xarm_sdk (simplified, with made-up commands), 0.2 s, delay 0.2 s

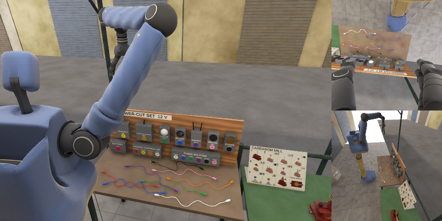R 559 -265 846, 1 0 -100, 5 100 0, 152, tips 0 -92 177, 15 90 178, -15 90 178. Base. Camera -593 -644 1197, 88 11 -46, 11 -99 -1
arm.set_servo_cartesian([559.0, -264.9, 846.2, 179.7, 0.6, 176.9])
arm.set_gripper_position(850)
arm.move_thumb(0.0, -91.8, 176.7)
arm.move_index(15.2, 90.2, 178.2)
arm.move_middle(-15.2, 90.2, 178.2)
base.move(0.0, 0.0, 0.0)

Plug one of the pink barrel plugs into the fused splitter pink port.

arm.set_servo_cartesian([564.1, -323.9, 838.1, 179.4, 2.2, 170.2])
arm.move_thumb(0.0, -91.7, 176.7)
arm.move_index(15.2, 90.1, 178.2)
arm.move_middle(-15.2, 90.1, 178.2)
